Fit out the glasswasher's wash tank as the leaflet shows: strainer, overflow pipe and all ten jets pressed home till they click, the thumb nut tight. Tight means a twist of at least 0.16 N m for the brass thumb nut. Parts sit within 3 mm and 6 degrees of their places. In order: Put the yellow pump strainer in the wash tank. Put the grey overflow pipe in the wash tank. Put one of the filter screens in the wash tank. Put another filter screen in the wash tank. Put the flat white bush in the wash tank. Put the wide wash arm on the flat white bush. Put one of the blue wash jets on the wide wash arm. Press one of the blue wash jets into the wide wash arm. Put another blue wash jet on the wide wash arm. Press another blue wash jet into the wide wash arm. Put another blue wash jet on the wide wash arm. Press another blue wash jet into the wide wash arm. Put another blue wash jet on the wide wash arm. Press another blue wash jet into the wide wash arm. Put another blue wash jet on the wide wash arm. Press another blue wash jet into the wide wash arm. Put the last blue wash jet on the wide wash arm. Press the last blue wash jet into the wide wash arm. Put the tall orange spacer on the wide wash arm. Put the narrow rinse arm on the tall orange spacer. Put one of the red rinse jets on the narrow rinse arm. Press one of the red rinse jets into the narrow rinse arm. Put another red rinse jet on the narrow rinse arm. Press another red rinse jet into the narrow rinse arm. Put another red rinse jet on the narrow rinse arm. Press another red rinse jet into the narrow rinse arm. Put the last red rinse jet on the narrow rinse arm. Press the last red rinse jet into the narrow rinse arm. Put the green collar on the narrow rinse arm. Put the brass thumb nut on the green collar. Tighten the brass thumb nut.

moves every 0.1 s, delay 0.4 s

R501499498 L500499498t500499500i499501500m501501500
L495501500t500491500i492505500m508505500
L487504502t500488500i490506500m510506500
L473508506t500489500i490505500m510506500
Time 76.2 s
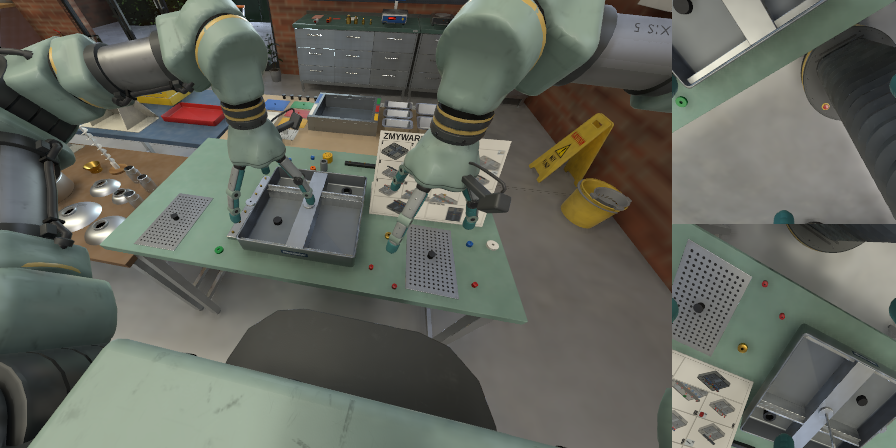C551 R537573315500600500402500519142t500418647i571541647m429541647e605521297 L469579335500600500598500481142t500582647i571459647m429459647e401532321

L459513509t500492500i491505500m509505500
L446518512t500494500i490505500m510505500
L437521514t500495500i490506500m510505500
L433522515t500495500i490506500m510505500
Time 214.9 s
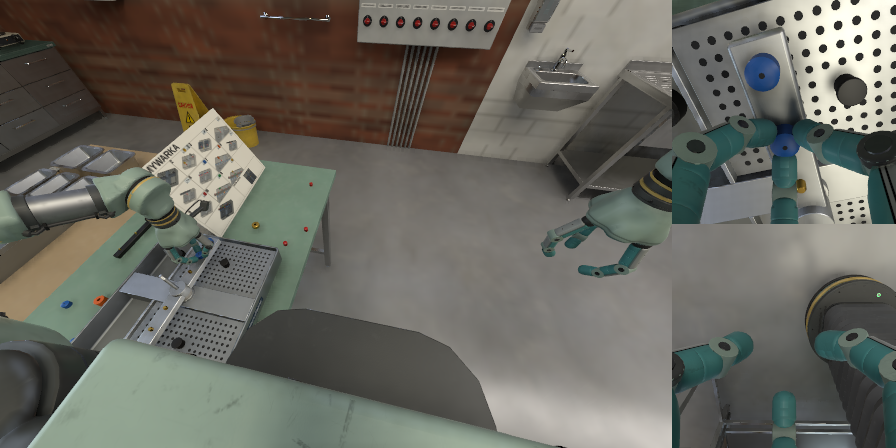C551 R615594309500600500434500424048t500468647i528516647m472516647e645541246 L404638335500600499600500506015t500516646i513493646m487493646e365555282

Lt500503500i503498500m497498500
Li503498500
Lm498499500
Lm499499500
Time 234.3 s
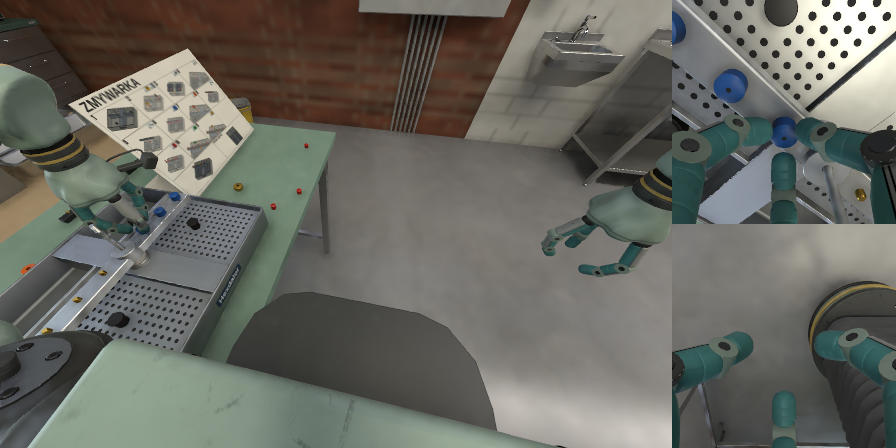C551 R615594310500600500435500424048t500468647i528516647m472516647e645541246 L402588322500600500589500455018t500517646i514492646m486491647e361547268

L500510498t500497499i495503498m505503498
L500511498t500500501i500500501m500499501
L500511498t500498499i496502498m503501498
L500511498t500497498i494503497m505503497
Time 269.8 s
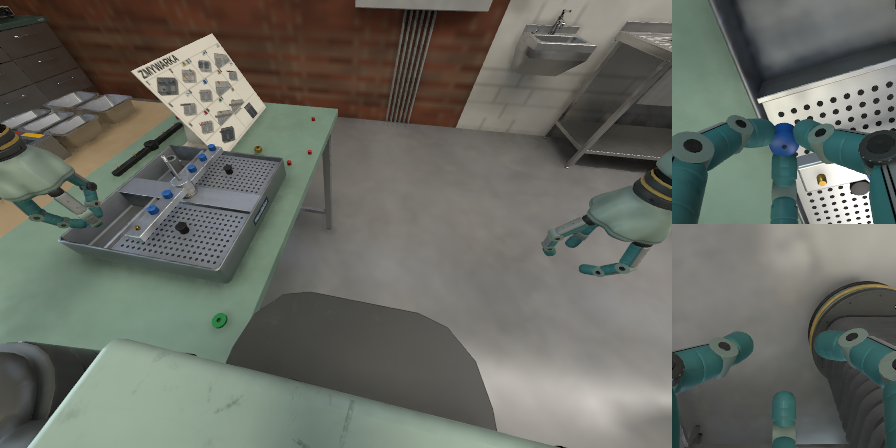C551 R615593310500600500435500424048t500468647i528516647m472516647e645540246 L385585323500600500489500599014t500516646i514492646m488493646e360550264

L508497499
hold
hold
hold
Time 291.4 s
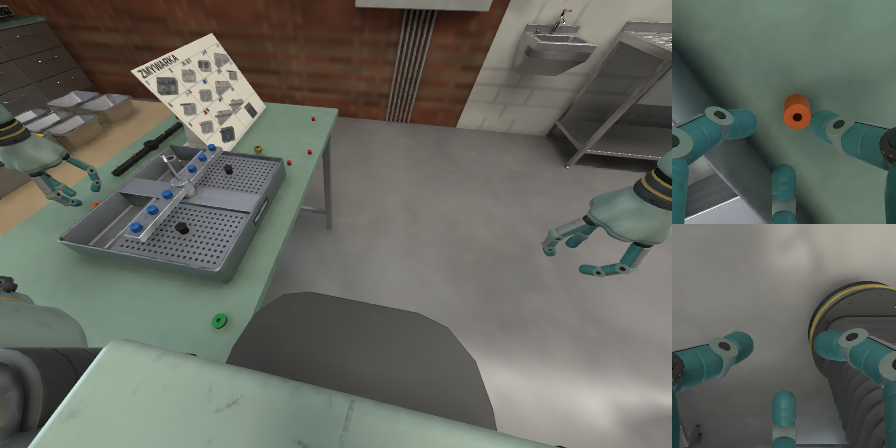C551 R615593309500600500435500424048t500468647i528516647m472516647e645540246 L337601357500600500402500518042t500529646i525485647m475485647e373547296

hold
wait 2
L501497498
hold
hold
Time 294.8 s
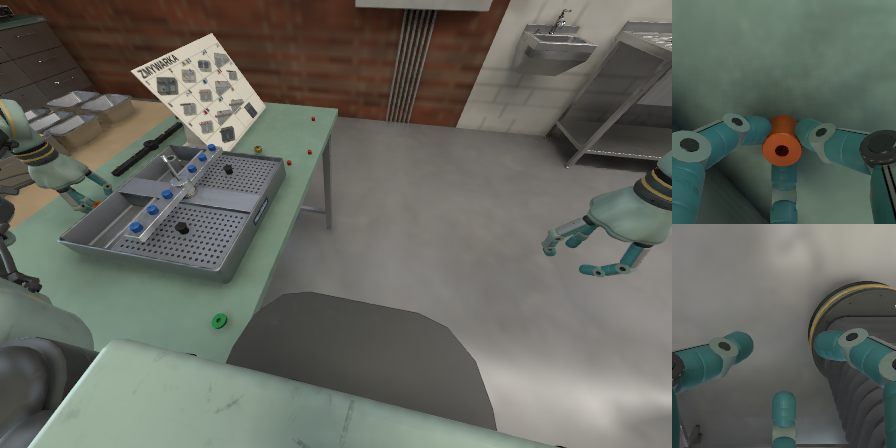C551 R615593309500600500435500424048t500468647i528516647m472516647e645540246 L338613359501600500402501518019t500517646i516491646m485492646e375553299

L541445499
L549447499
L556452499500501500500
L561456499
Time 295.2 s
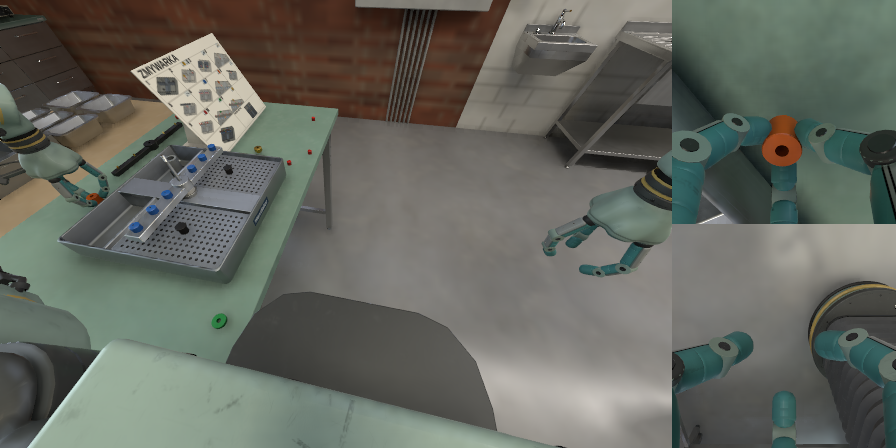C551 R615593309500600500435500424048t500468647i528516647m472516647e645540246 L343602359500600500402500518019t500517646i516491646m485492646e373548295

L564459500
L565460500
L565461500
L565461500e511476512
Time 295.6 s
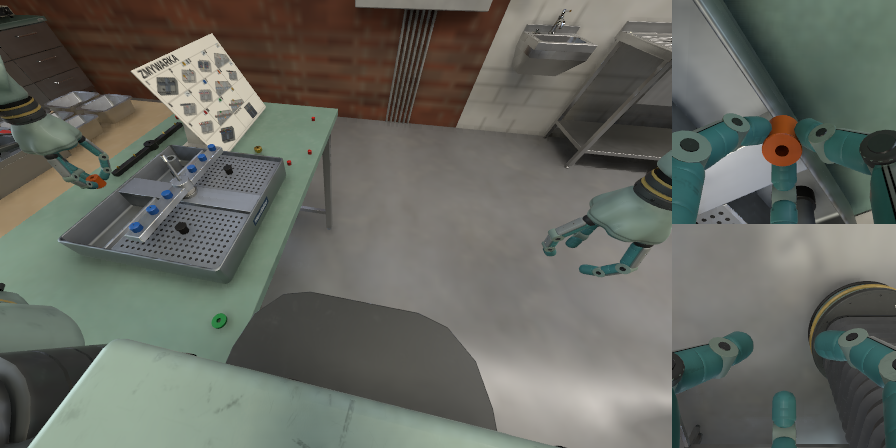C551 R615593309500600500435500424048t500468647i528516647m472516647e645540246 L358587359500600500402500519019t500517646i516491646m485492646e371544291

L564462500e513474513
L562463499e515470514
L558465499e517471516
L551470499i478512486m519510489
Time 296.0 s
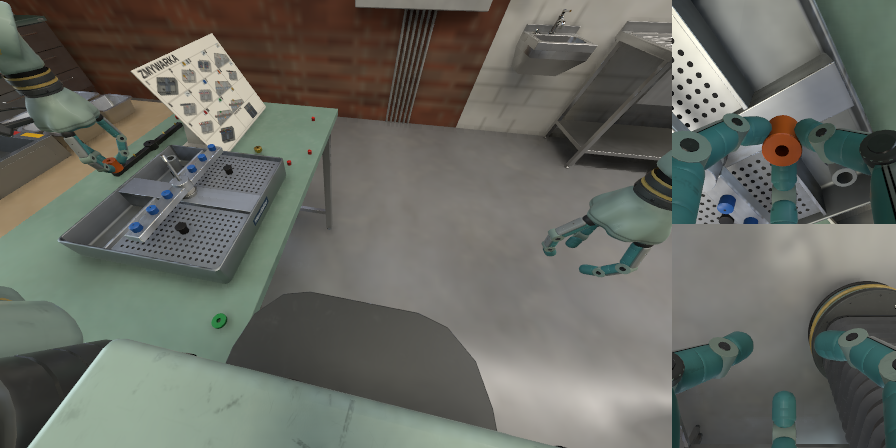C551 R615593309500600500435500424048t500468647i528516647m472516647e645540246 L377576360500600500402500519019t500517646i516491646m485492646e372540293

L543474499
L532481499
L523486499
L514491499
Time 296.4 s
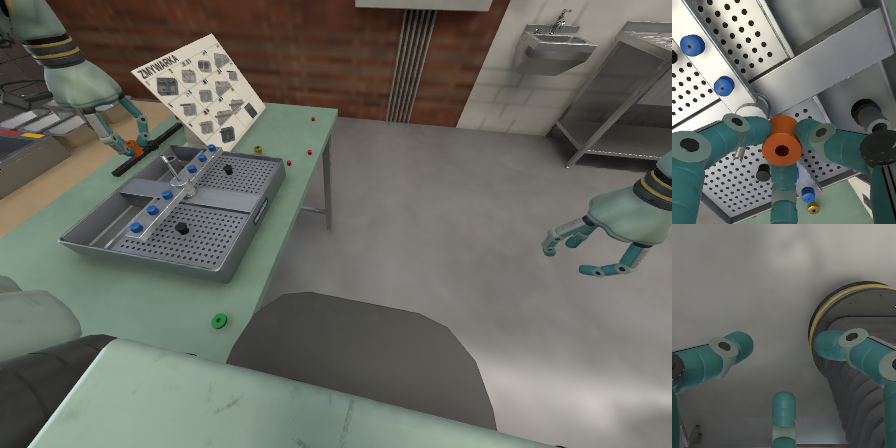C551 R615594309500600500435500424048t500468647i528516647m472516647e645541246 L395566360500600500402500519019t500517646i516491646m485492646e376531297

hold
L503497499500500499500
hold
hold
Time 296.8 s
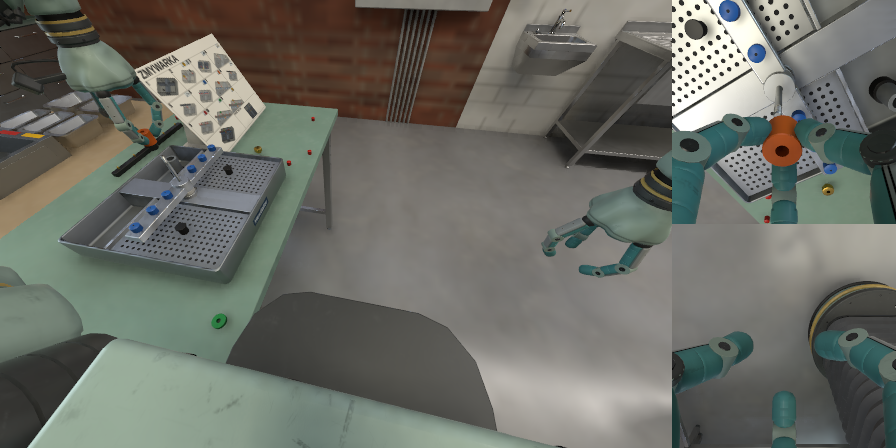C551 R615594309500600500435500424048t500468647i528516647m472516647e645541246 L404561360500600500402500519019t500517646i516491646m485492646e379528299

hold
hold
hold
L499499499
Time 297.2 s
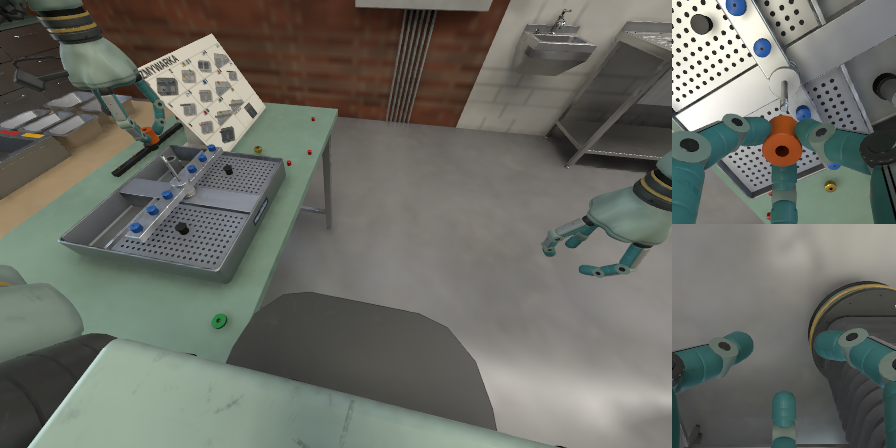C551 R615594309500600500434500424048t500468647i528516647m472516647e645541246 L405561361501600500402501519019t500517646i516491646m485492646e379528300

hold
Li479513486m520509489
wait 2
L500505498498500501500
L500512498497500502500
L500519498
L500522499498500501500
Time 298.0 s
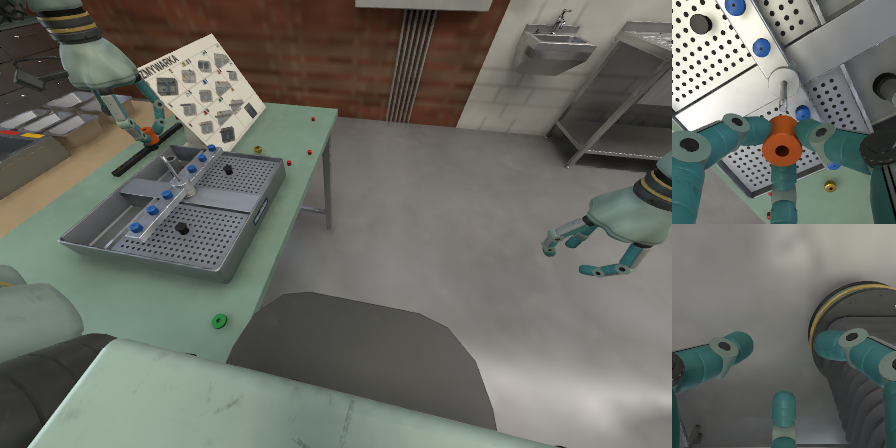C551 R615594309500600500435500424048t500468647i528516647m472516647e645541246 L404561361501600500402501519019t500517646i516491646m485491646e379528300

L499520499
L499516499
L499511498
L500507499
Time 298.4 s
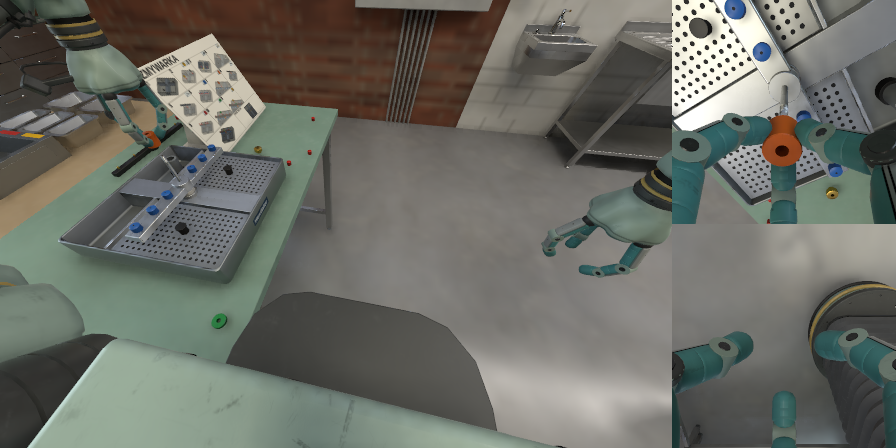C551 R615594309500600500435500424048t500468647i528516647m472516647e645541246 L404564360499600497402500519019t500517646i516491646m485491646e379530300

L500504499
hold
hold
hold
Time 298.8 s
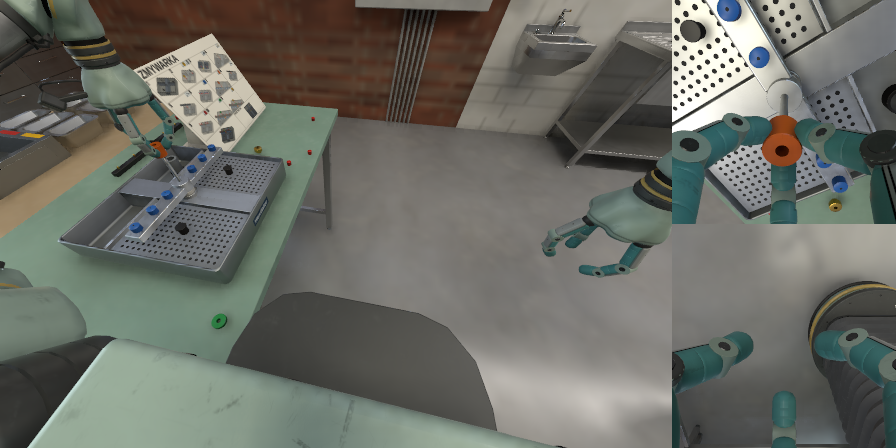C551 R615594309500600500435500424048t500468647i528516647m472516647e645541246 L404570360499600497402500519019t500517646i516491646m485491646e378533300

hold
L501503499
L501507499
L501509499
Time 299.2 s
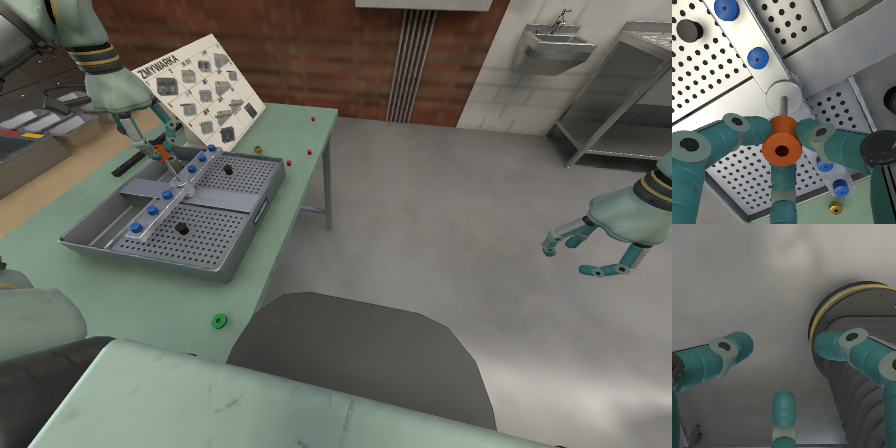C551 R615594309500600500435500424048t500468647i528516647m472516647e645541246 L404571360500600497402500519019t500517646i516491646m485491646e378533300

L501508499
L500505498
L500502498
hold
Li478512486m519509490
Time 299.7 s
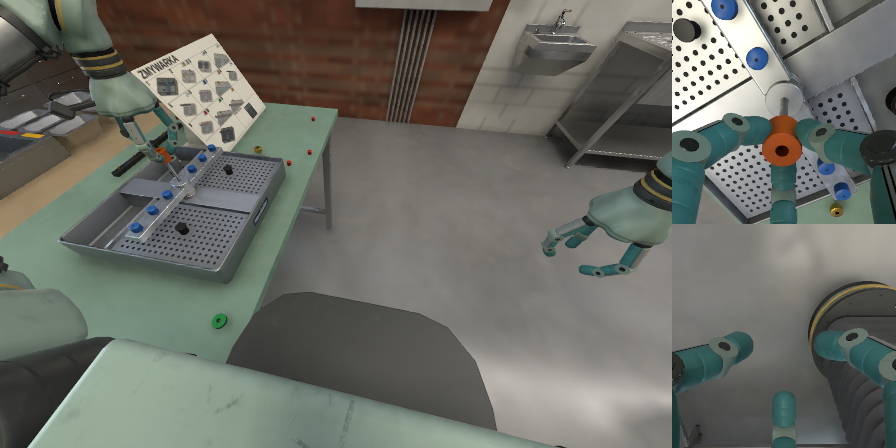C551 R615594309500600500435500424048t500468647i528516647m472516647e645541246 L404573361499600497402500519019t500517646i516491646m485491646e378534300

hold
hold
L500504499
L500509499
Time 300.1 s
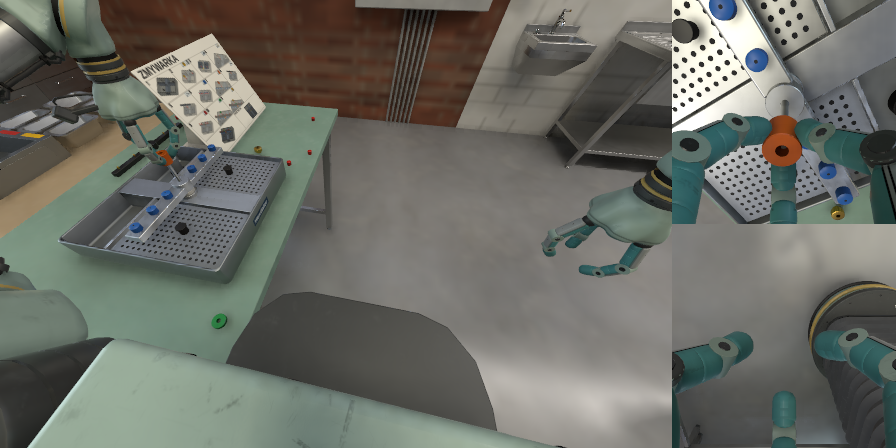C551 R615594309500600500435500424048t500468647i528516647m472516647e645541246 L404574360499600497402500519019t500517646i516491646m485491646e378535300

L500518499
L500524499
L500526499
L500525499
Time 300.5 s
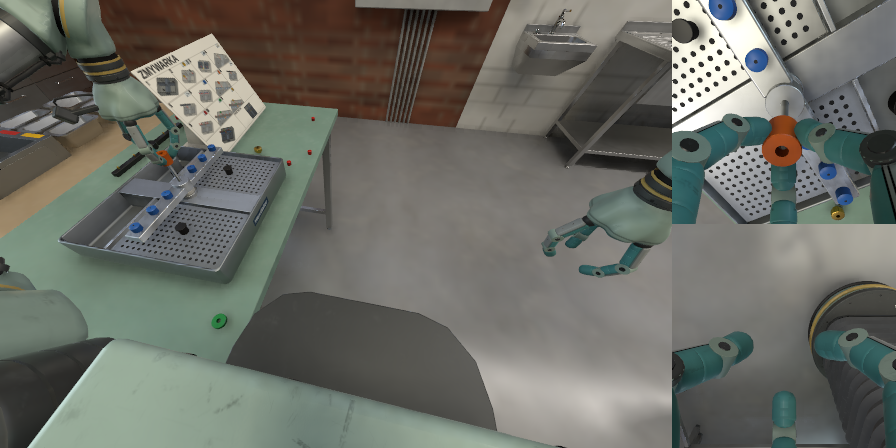C551 R615594309500600500435500424048t500468647i528516647m472516647e645541246 L404575361499600497402500519019t500517646i516491646m485491646e377536300

L500520499500500500500
L500515498
L500510498
L500507498
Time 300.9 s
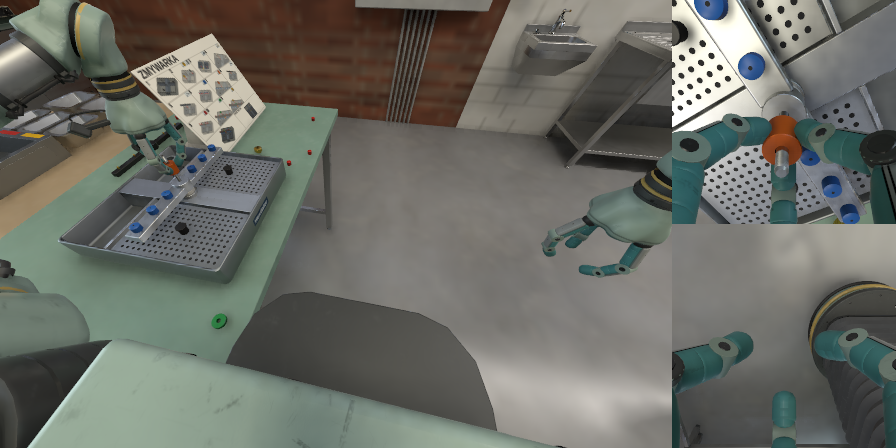C551 R615594309500600500435500424048t500468647i528516647m472516647e645541246 L404584361499600497402500519019t500517646i516491646m485491646e376540300

hold
hold
hold
Lt501488495i483510490m515507493
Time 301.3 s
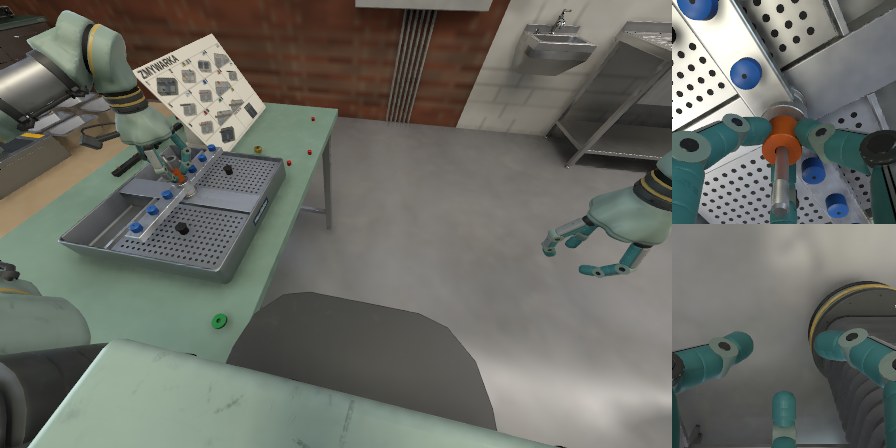C551 R615594309500600500435500424048t500468647i528516647m472516647e645541246 L404587360499600497402500519019t500517646i516491646m485491646e376542299

Lt500496498i494503497m505502498
Lt500501500i501500500m499500500
Lt500502500i502499500m498499500
L500500499t500503500i502498500m497498500
Lt500504500i503498500m497498500
Lt500508500i505497500m494496500
Lt500506500
hold
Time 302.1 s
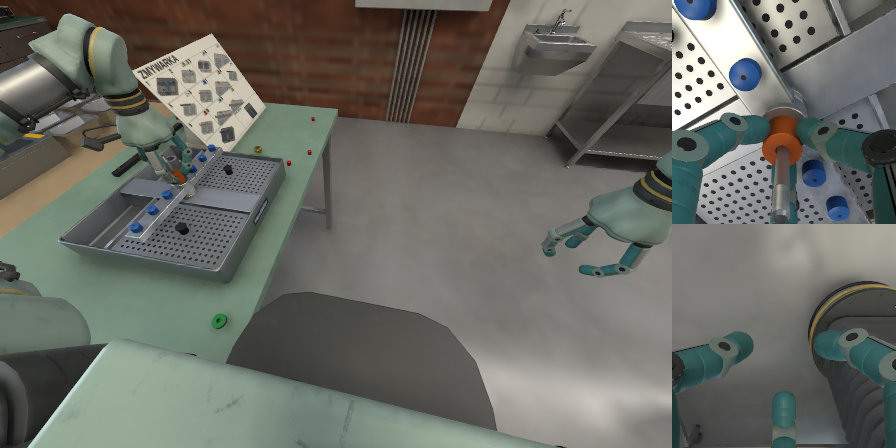C551 R615594309500600500435500424048t500468647i528516647m472516647e645541246 L404588360499600497402500519023t500519646i518490647m483490646e376542299

Li502499500
hold
hold
hold
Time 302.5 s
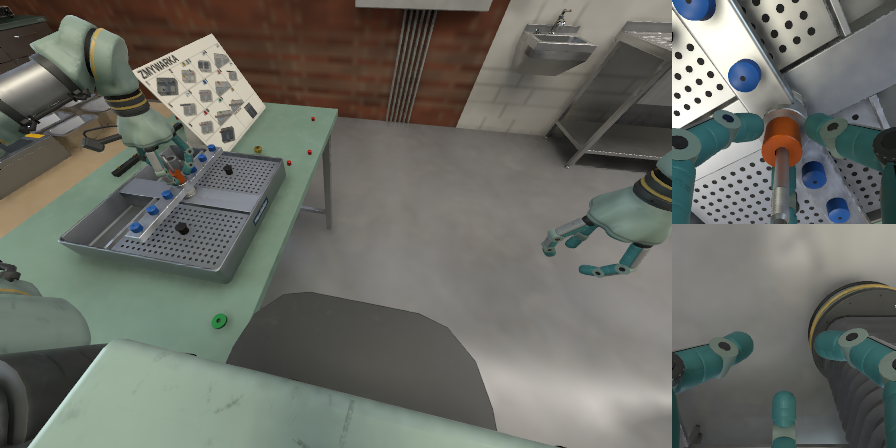C551 R615594309500600500435500424048t500468647i528516647m472516647e645541246 L404588360499600497402500519037t500526646i523487647m477487646e376542299

hold
L500496499
L500488499
L500477499
L498460497
L493448495
L481447488
L468456482
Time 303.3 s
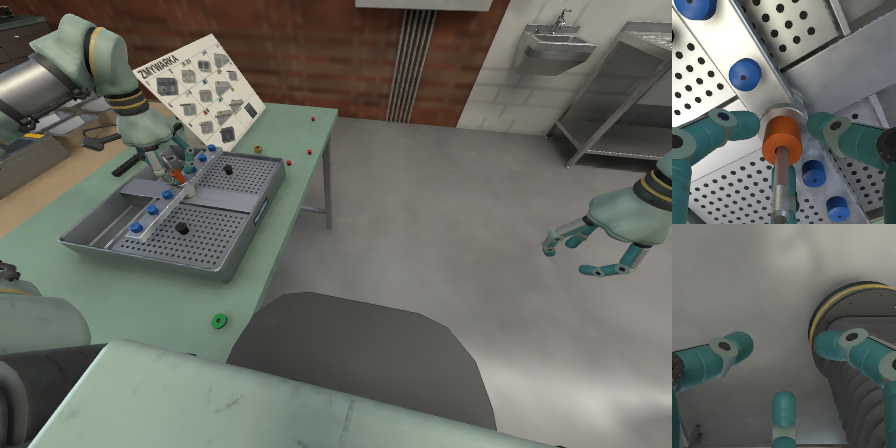C551 R615594309500600500435500424048t500468647i528516647m472516647e645541246 L404587360499600497402500519038t500526646i523486647m477486646e376541299

L455484475
L448512472
L446533471
L448542472
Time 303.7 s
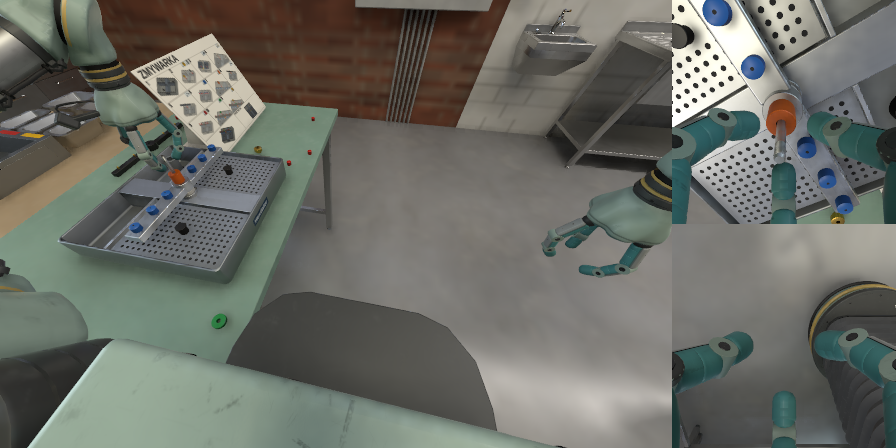C551 R615594309500600500435500424048t500468647i528516647m472516647e645541246 L400571358499600497402500519038t500526646i523486647m477486646e376534297

L454540475
L462535479
L471526484
L480518488
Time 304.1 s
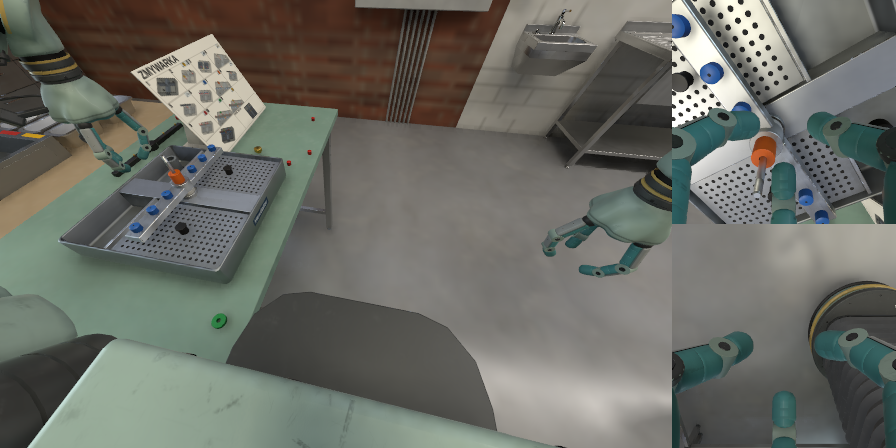C551 R615594309500600500434500424048t500468647i528516647m472516647e645541246 L387575351500600497402500519038t500526646i523486647m477486646e369540287

L488510492
L494504495
hold
hold
